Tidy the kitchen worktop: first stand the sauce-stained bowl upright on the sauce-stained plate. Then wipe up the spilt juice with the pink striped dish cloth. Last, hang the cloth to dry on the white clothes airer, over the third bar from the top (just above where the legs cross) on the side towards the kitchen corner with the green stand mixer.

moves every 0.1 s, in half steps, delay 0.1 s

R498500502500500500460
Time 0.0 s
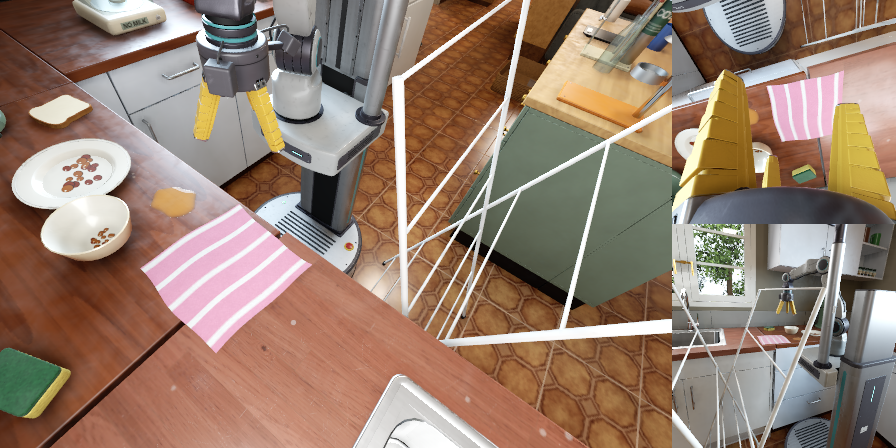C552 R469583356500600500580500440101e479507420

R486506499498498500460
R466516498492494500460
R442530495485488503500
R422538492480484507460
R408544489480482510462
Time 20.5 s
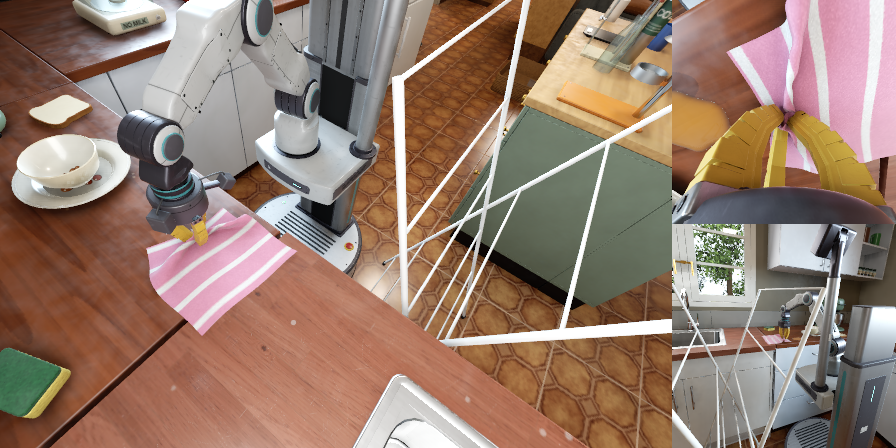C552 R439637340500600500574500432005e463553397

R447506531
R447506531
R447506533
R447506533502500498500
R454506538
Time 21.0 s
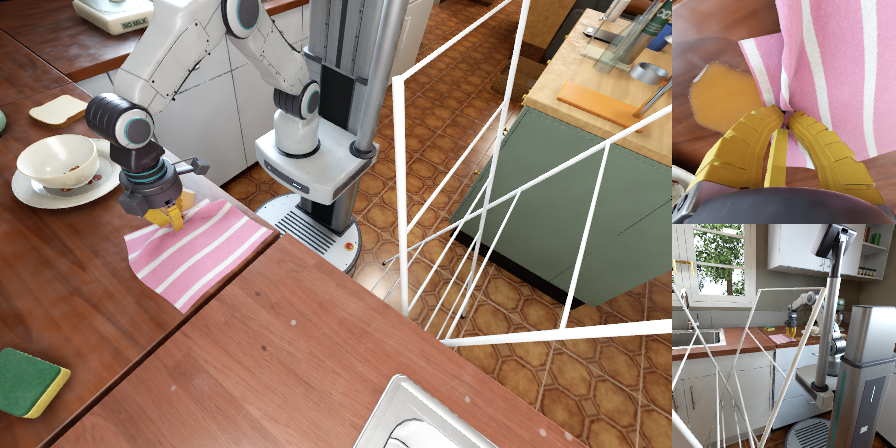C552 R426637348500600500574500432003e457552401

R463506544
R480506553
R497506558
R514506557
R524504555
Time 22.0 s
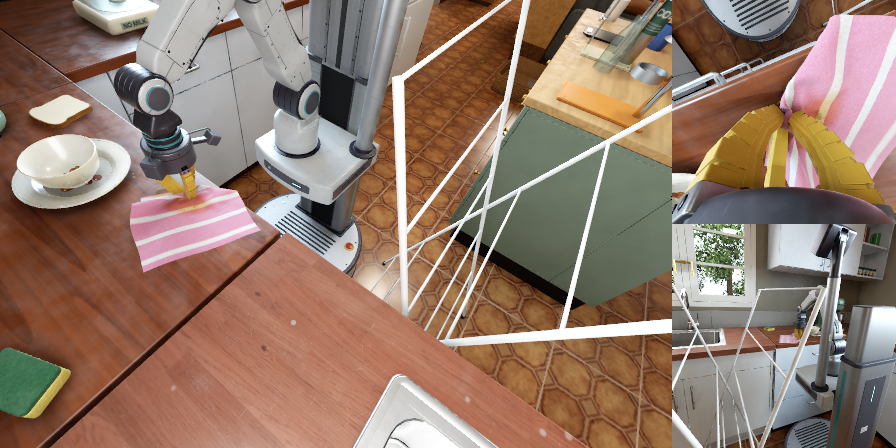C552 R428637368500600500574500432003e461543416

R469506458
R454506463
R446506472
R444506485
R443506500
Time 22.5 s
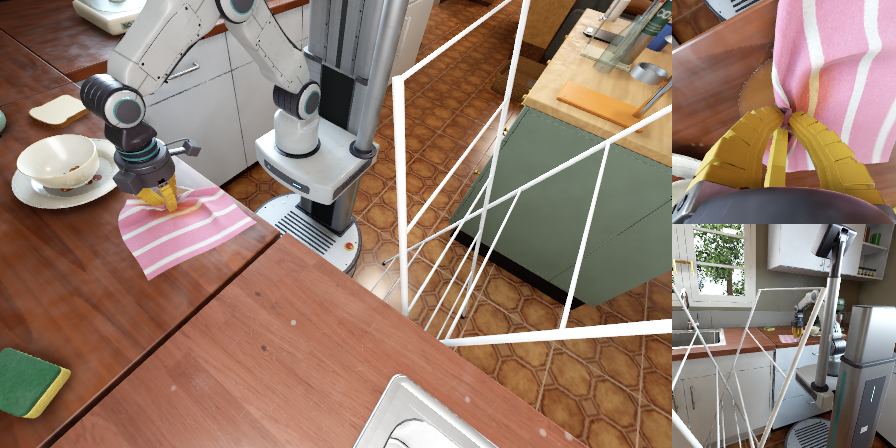C552 R419637359501600501574500433003e455549408

R453504524
R468504543
R490506553
R508506556
R522504557
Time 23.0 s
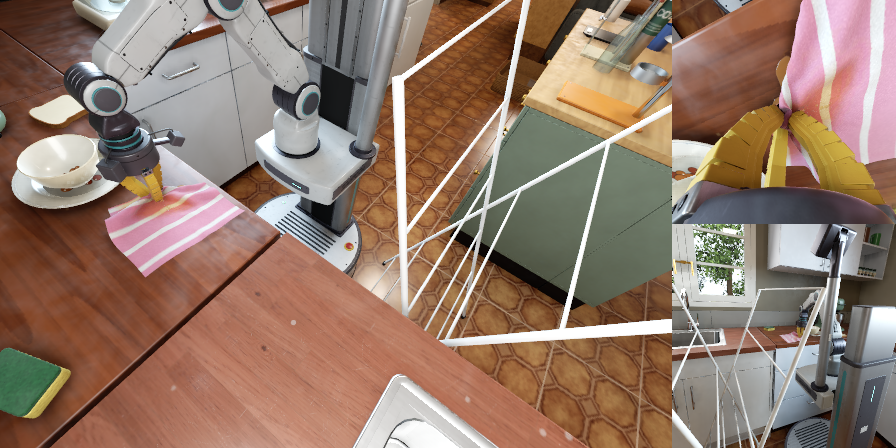C552 R411637367500600500574500432003e451549411

R533504551
R542504536
R545504521
R526504493
R500504465
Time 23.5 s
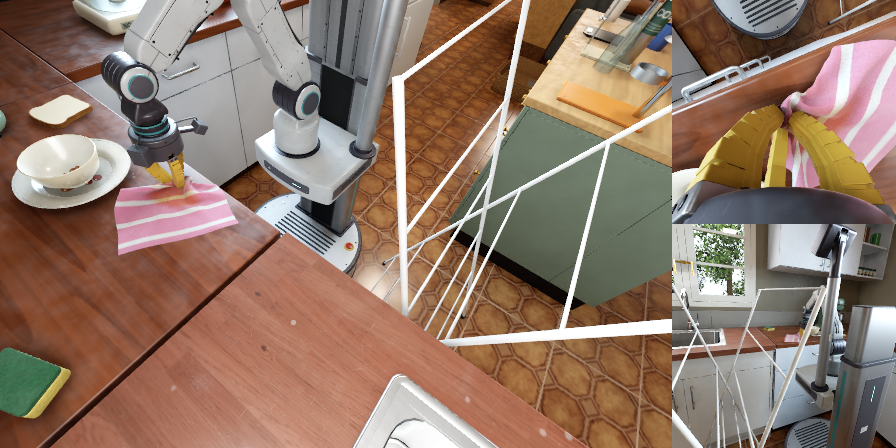C552 R420637376500600500574500432003e457543419

R476504455
R461506456
R449506466
R446506476
R448506496
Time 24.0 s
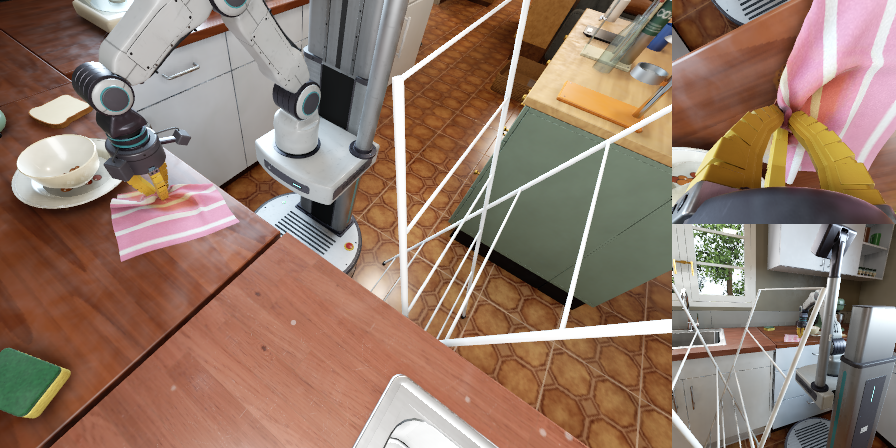C552 R412637366501600501574500432003e452548412

R452506517
R471506537
R490506551
R505506552500500500500
R508504544
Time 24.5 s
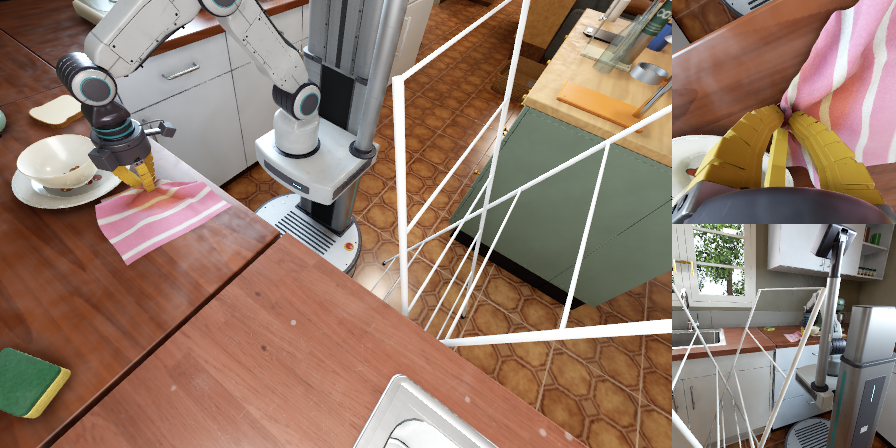C552 R405637374500600500574500432003e448549414

R507504530
hold
hold
hold
hold
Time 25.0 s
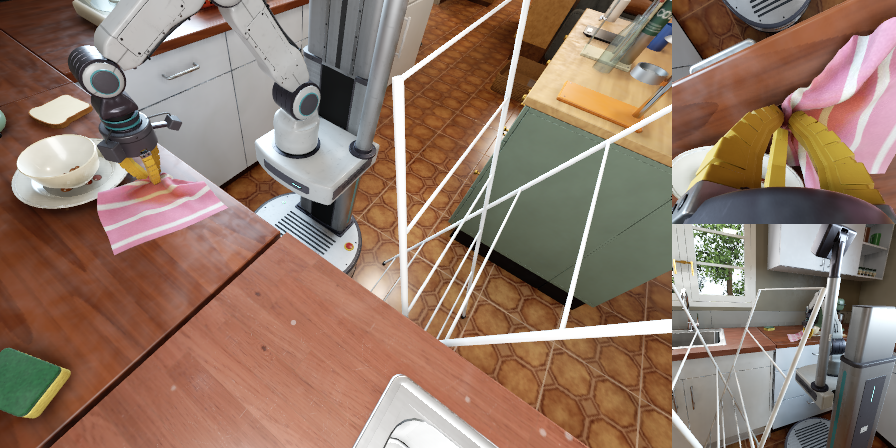C552 R406637378500600500574500433003e450546418

R495496517
R488486532
R484478540
R484476540
R484476540
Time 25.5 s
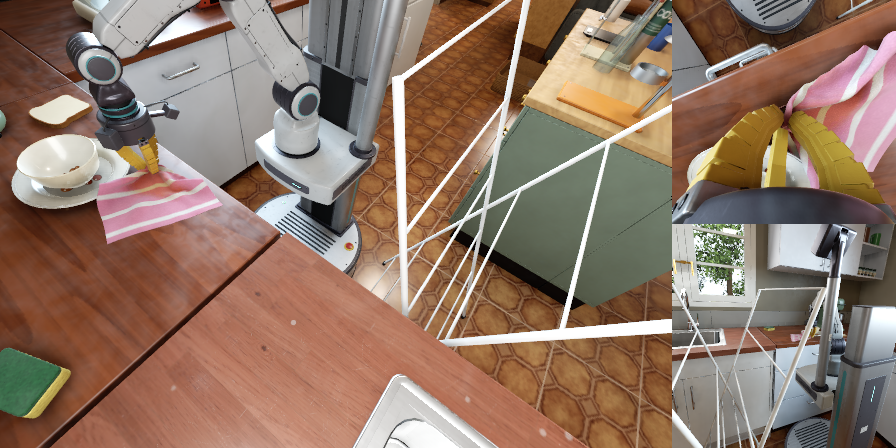C552 R403633385500600500574500432003e450545421

R485474536
R486468532
R487462528
R492452521
R495442515
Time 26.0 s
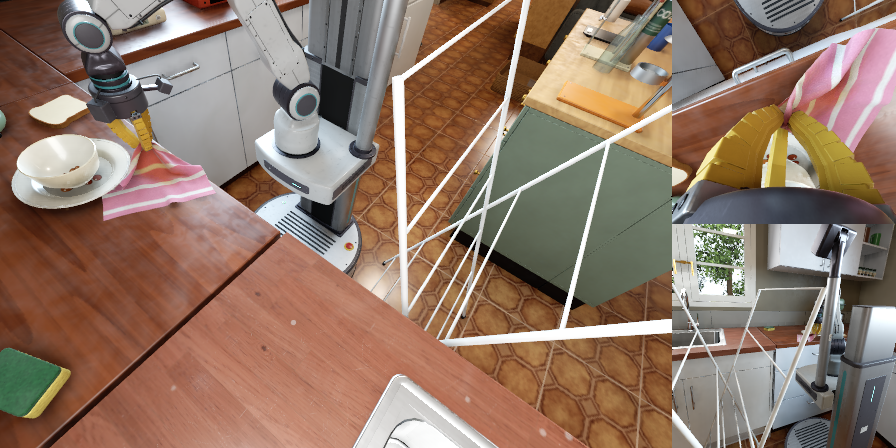C552 R400624394500600500574500433003e452542427

R497436507
R498436502
R498436500
R498436500
R503436496
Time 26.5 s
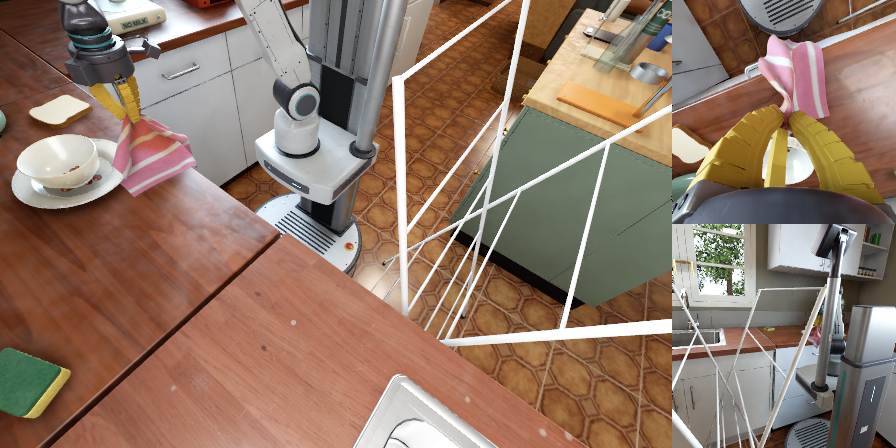C552 R399607395500600500574500433003e455540430

R509438494
R521442484500498500500
R536450472500496500500
R555466455500492500500
R574480443500490500500
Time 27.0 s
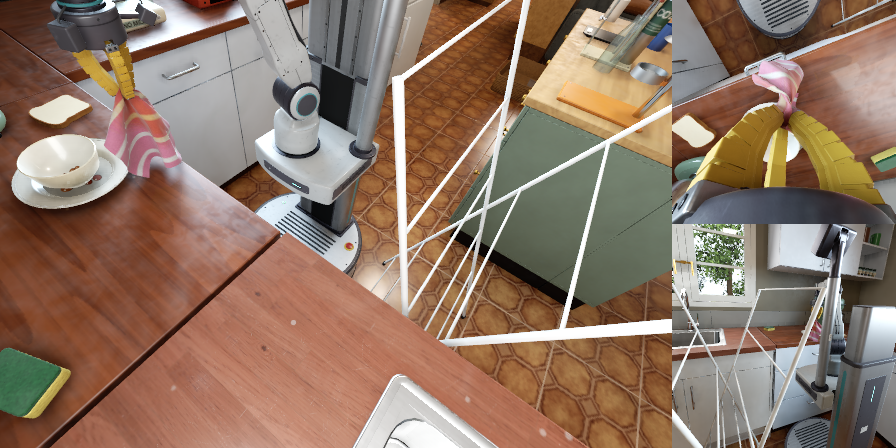C552 R405591390500600500575500434003e457539430

R583490438500490500500
R583494438500488500500
R581494438500488498500
R581494436502488498500
R583494436500488500500
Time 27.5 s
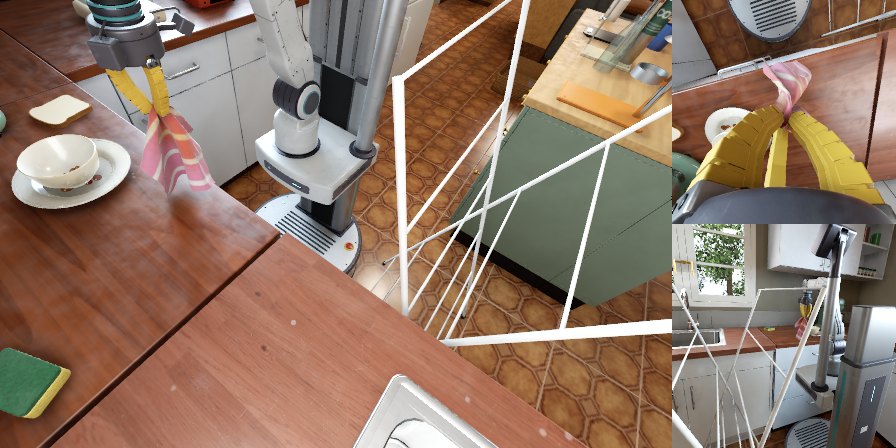C552 R428588373500600501582500443003e466538426

R583494438500488500500
R578494439500490500500
R574494443500490500500
R560494452500492500500
R543496465500494500500
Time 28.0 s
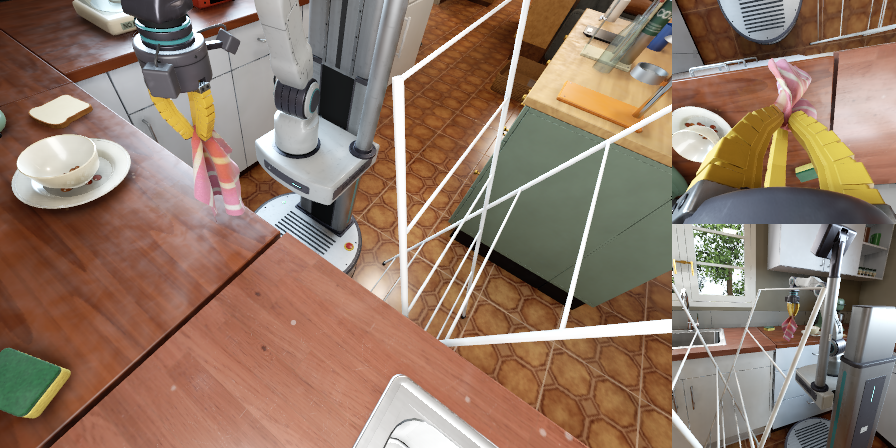C552 R450586357500600501587500451003e472539419

R520500481
hold
R498500502
hold
hold
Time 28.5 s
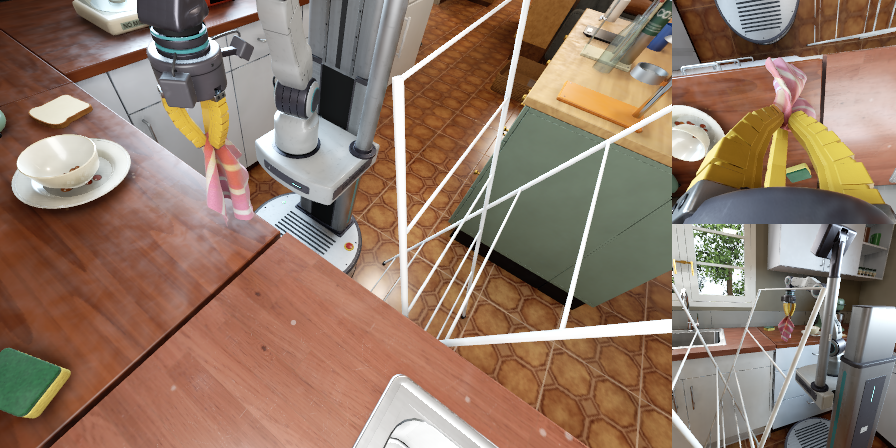C552 R455586354500600501588500453003e473541415

hold
hold
hold
hold
hold
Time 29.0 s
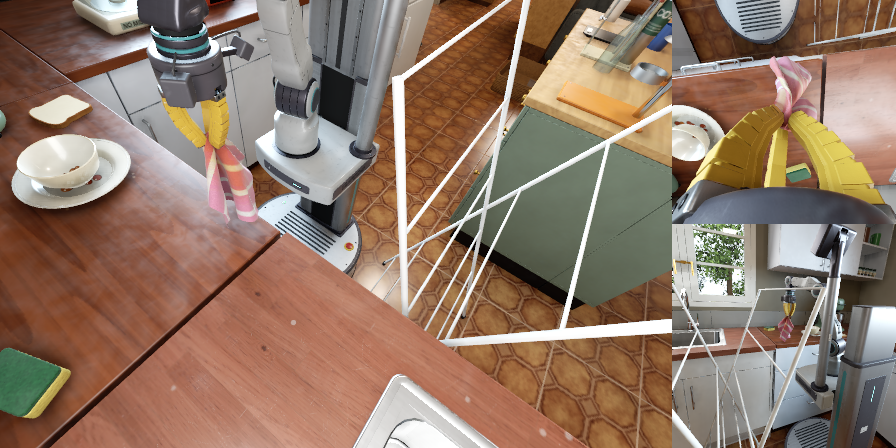C552 R455586354500600501588500453003e473541415

hold
hold
hold
hold
hold
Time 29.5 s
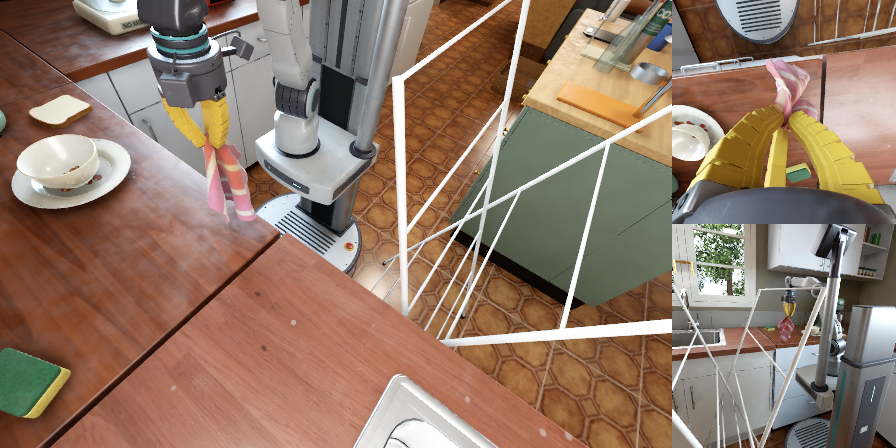C552 R455586354500600501588500453003e473541415

hold
hold
hold
hold
hold
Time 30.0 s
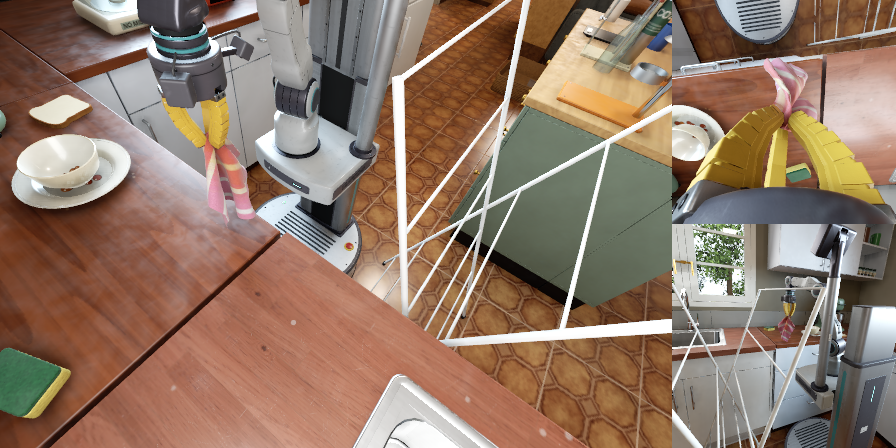C552 R455586354500600501588500453003e473541415

hold
hold
hold
hold
hold
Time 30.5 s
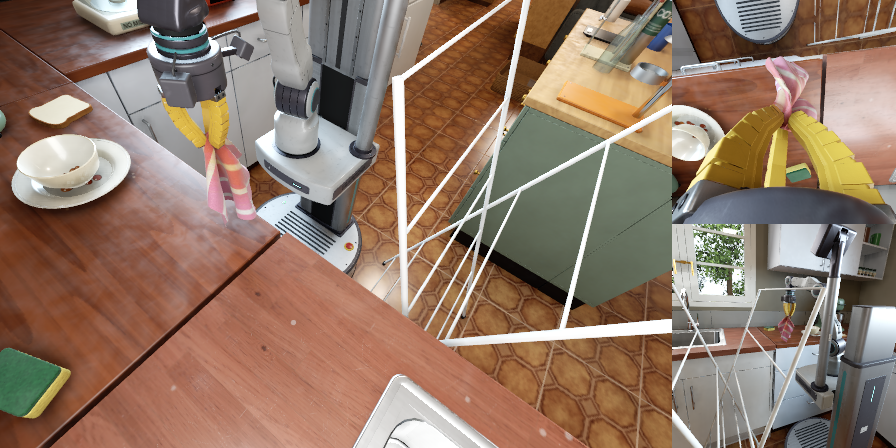C552 R455586354500600501588500453003e473541415

hold
hold
hold
hold
hold
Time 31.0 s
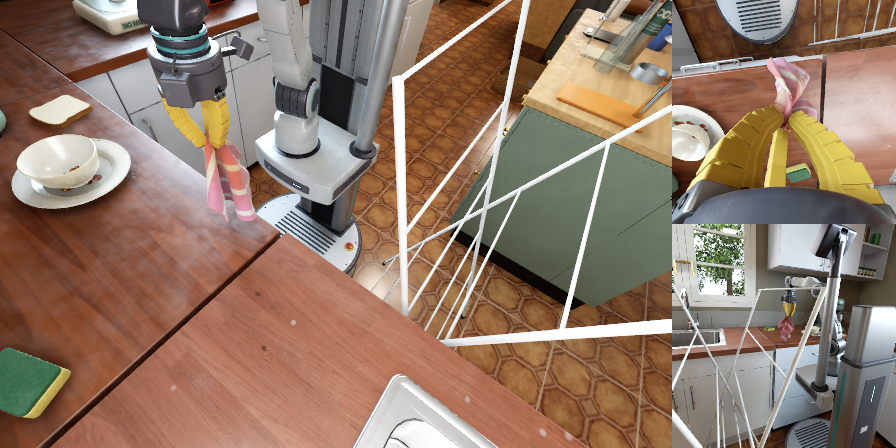C552 R455586354500600501588500453003e473541415

R516504511498504500500
R538510523496508501500
R560516536494510501500
R573522544492512500500
R582524550492512500500
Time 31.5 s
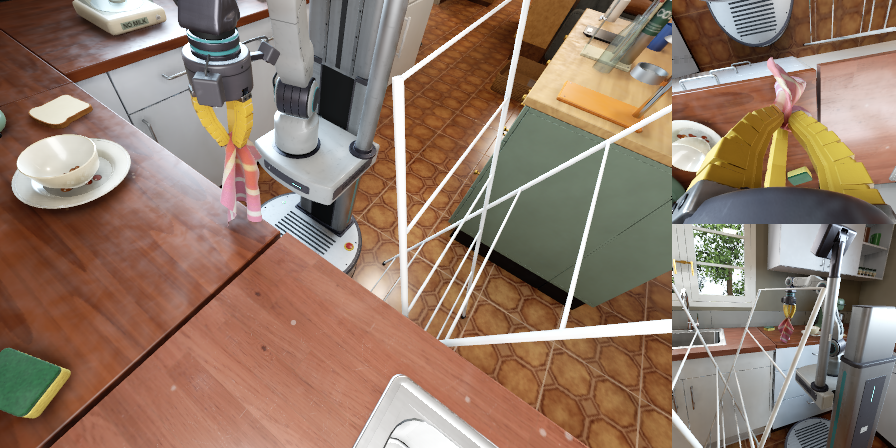C552 R465589359499600497585499448003e477537423

R586524551492512499500
R588524551492510499500
R589524549491506496500
R591526545491502496500
R594528542489500494500
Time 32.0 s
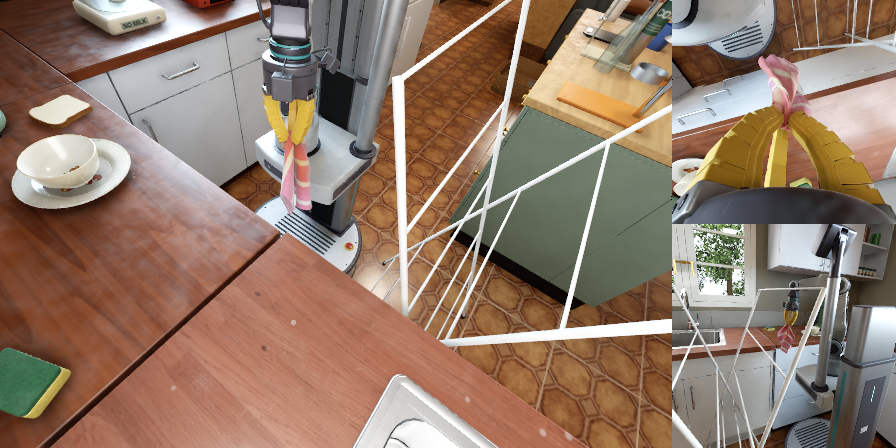C552 R488596373501599489580493441003e483533444

R599528535485498491500
R603530527484494489500
R606532520483492485500
R609534514479492482500
R611534506478492478500
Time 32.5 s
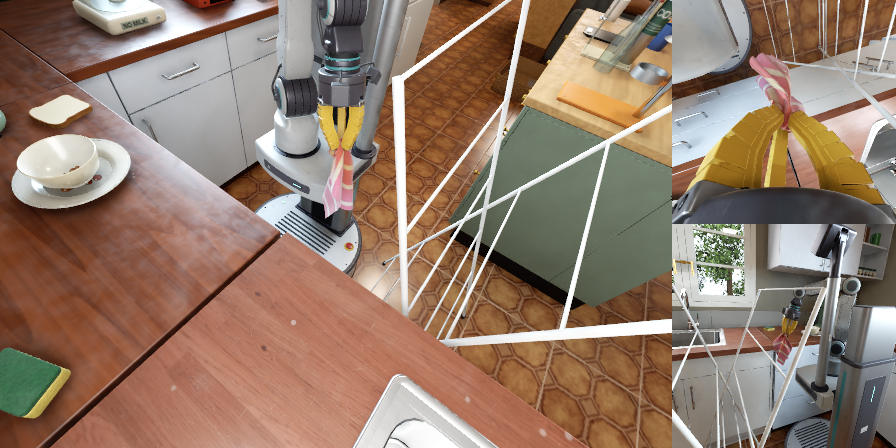C552 R514605380511596475581477447003e480534455

R609534502478494474500
R610536500481494472500
R608536500483496470500
R608536498484496466500
R608534498486498465500
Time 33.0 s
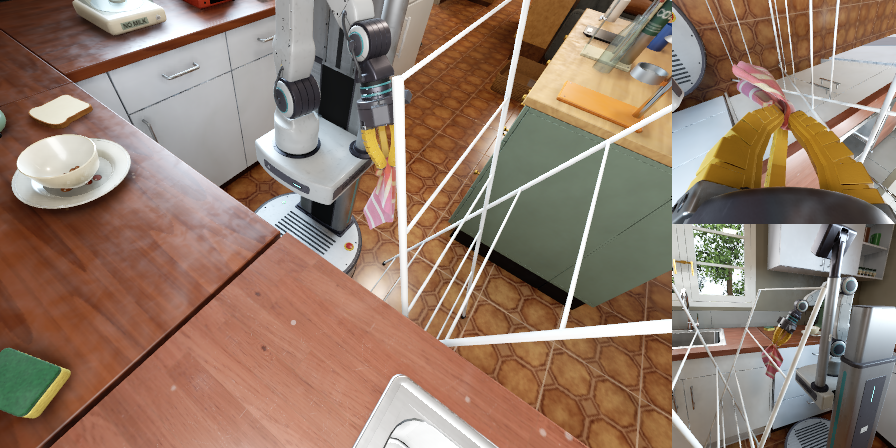C552 R542615380534585460574449457003e481533451

R606534499488498465500
R602532499491500464500
R593528495489500463500
R581522489487498463500
R570514485484498465500
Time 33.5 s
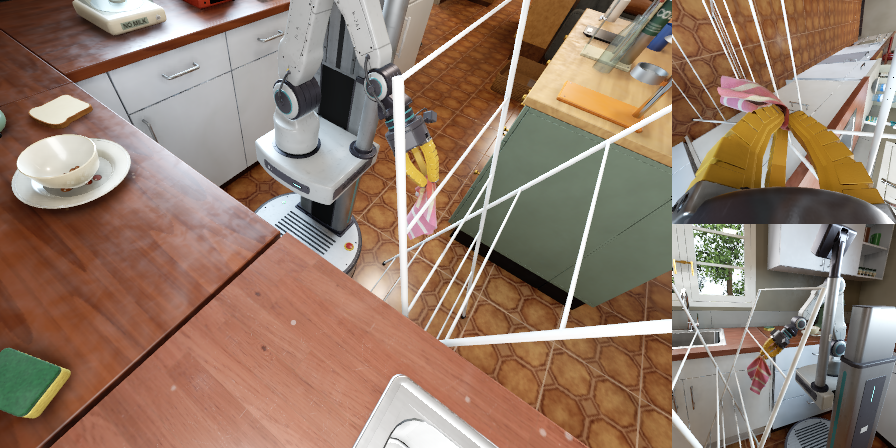C552 R568624378559565451554424464003e495535438

R559508480484498466500
R547502476482500468500
R539498475479500470500
R535494474477500469500
R536492472477500469500
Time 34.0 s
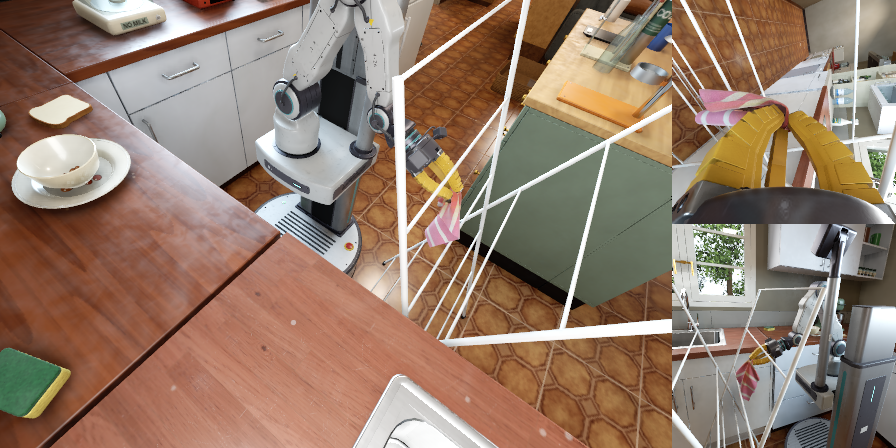C552 R583625373574536443529407478003e513542425

R534490472479500472500
R534488472480500476500
R531486473482500478500
R531486475484500479500
R531486473486500479500
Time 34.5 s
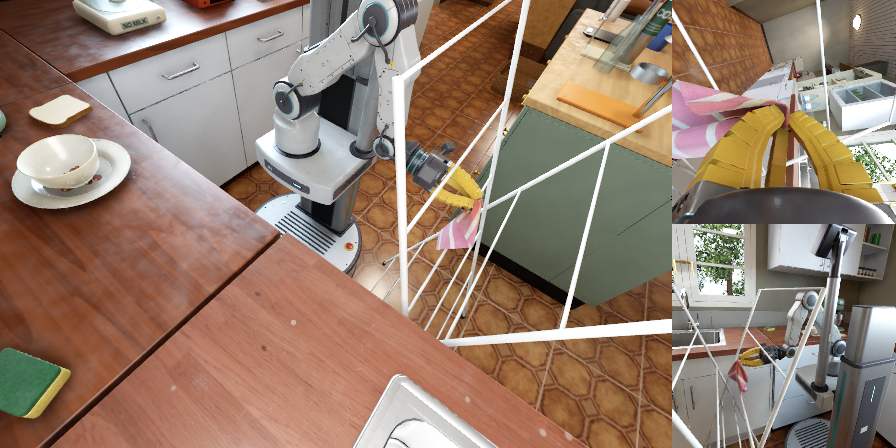C552 R592623365579507440506400496003e527554415

R534484472486500479500
R534482470485500481500
R532484471485500481500
R522500480490500488500
R510520490
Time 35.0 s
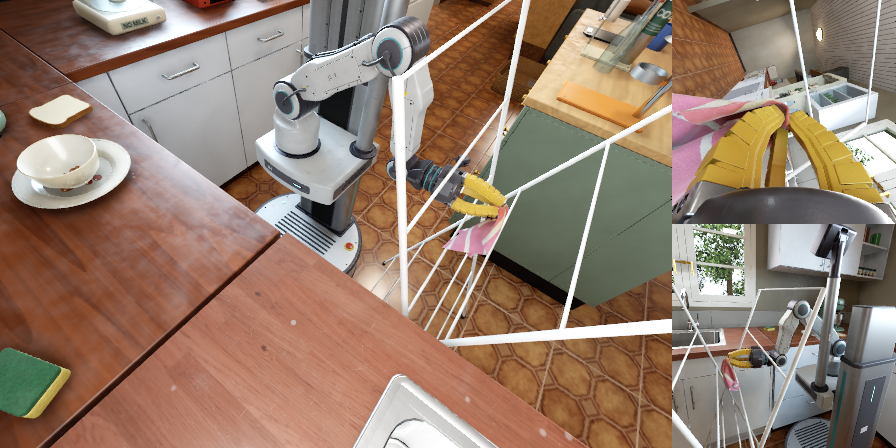C552 R602619358579485440488401509003e535564408

R496534501503500505500
R486544510508500510500
R479548512512500512500
R479548512512500514500
R477546514510500514500
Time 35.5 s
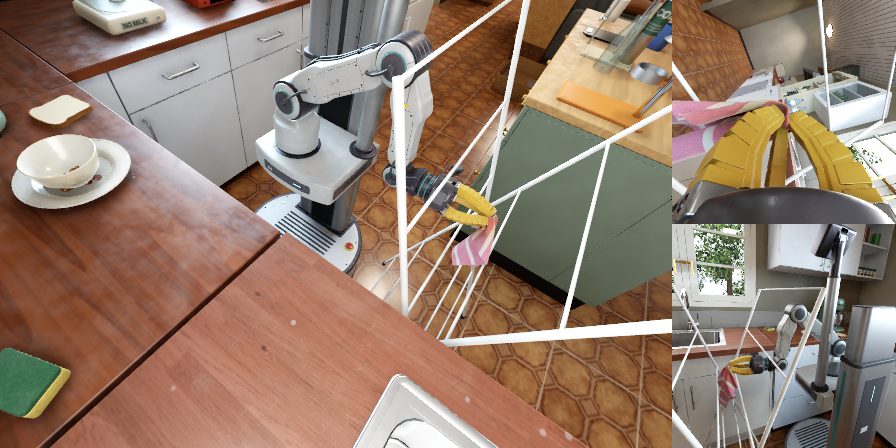C552 R600630359579494440495400504003e538569406

R475546516510500512500
R472544517510500512500
R472542519510500512500
R472540521510500512500
R470540521510500512500
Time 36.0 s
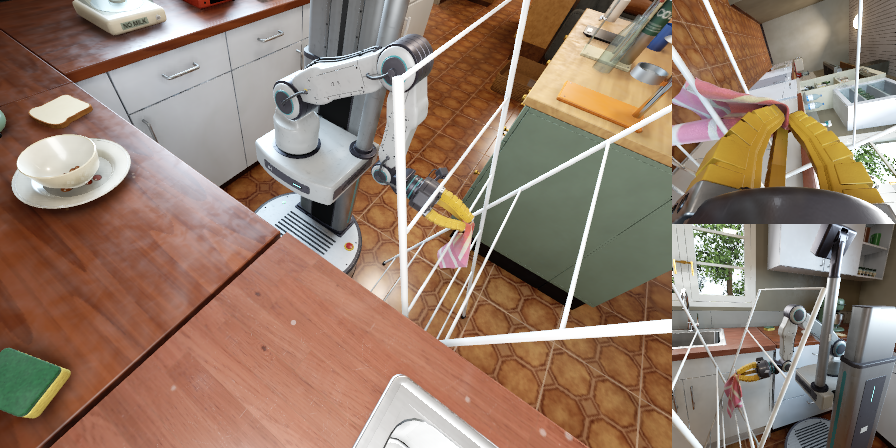C552 R594643364579509440508400495003e539570405

R472542519508500512500
R477544516508500512500
R482546511508500510500
R484548507508500510500
R489548504508500510500
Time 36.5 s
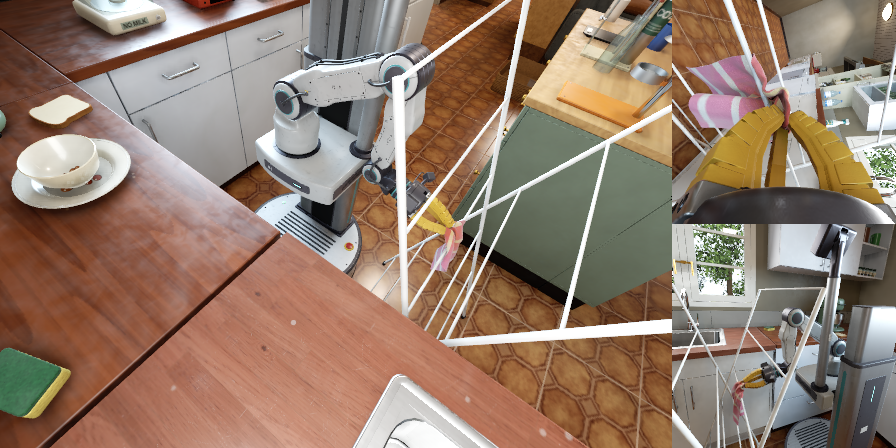C552 R588655368577523441518403487003e541574404

R493548503508500510500
R498548502506500509500
R498546500506500509500
R498544498507500507500
R498536498505500505500
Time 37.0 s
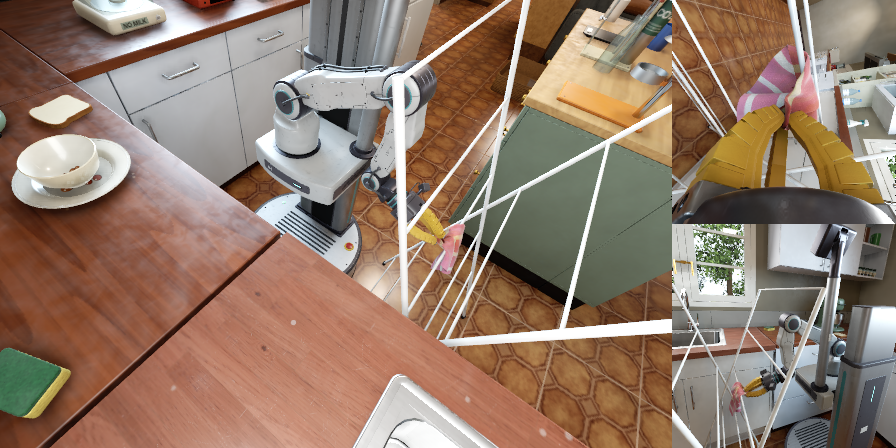C552 R587668369575533443527406480003e544581402

R498520500
hold
hold
hold
R496500499
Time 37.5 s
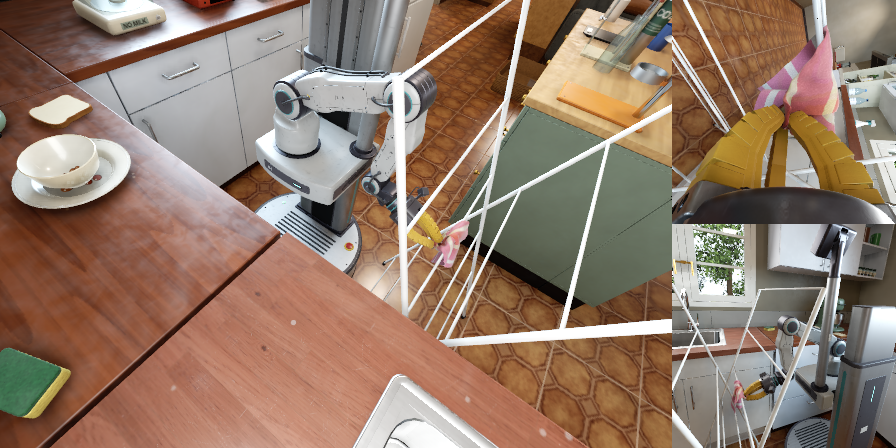C552 R587672369574535443528406479003e545584401

hold
hold
hold
hold
hold
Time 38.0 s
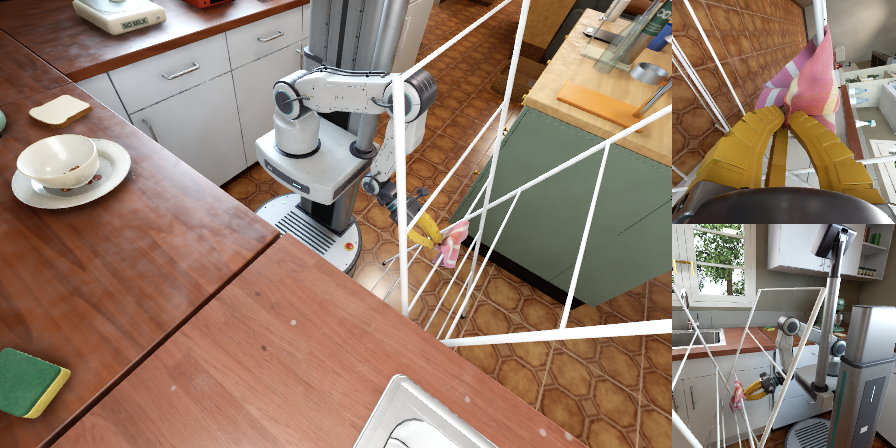C552 R587672369574535443528406479003e545584401

hold
hold
hold
hold
hold
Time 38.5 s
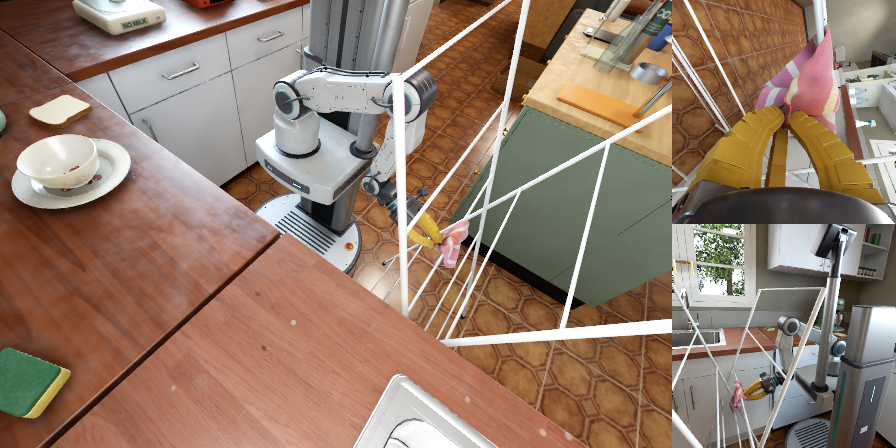C552 R587672369574535443528406479003e545584401

hold
R498498500500500500540
R498498500500500500540
R498498500500500500540
R498500500500500500540
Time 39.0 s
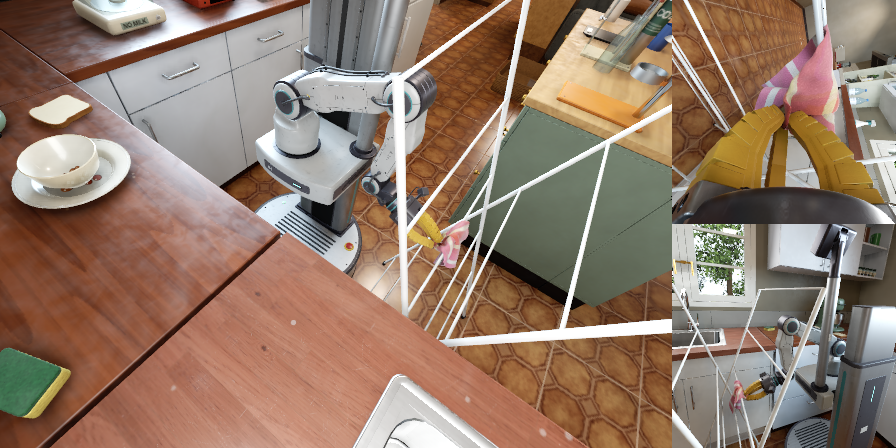C552 R587672369574536443529407479004e545584401

R498500500500500500540
R498500500500500500535
R498498500
hold
hold
